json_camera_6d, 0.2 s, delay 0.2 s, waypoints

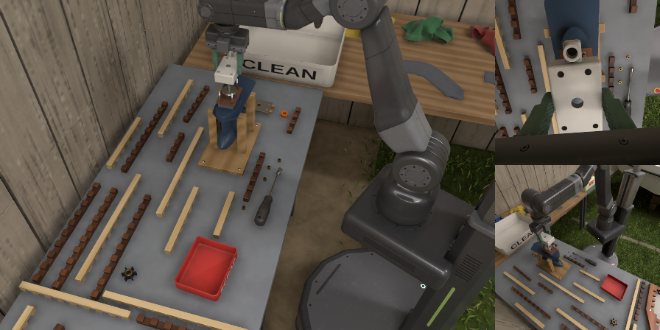R -55 -277 1321, 0 67 74, 96 20 -18, 56. Base. Camera 1115, 0 -67 -74
{"arm": {"position": [-0.055, -0.277, 1.321], "rotation": [0.267, -0.716, 0.645, 0.964, 0.199, -0.177], "gripper": 0.056}, "base": [0.000, 0.000, 0.000]}

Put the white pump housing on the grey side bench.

{"arm": {"position": [-0.013, -0.297, 1.299], "rotation": [-0.178, -0.732, 0.658, 0.984, -0.131, 0.121], "gripper": 0.045}, "base": [0.000, 0.001, 0.000]}
